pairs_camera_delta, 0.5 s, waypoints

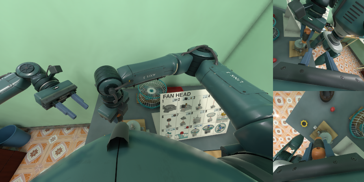R -77 110 393, -2 65 76, 50 -65 57, 33. L -212 72 337, 76 65 5, -38 50 -78, 42. Base. Head -8 48. Camera 1371, 0 -67 -74

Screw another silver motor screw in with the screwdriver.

R: position x=+0 y=+5 z=+4 rotation rx=+0.4 ry=-3.4 rz=-3.9 grip=-32 | base forward=+0 left=+0 turn_left=+0.0
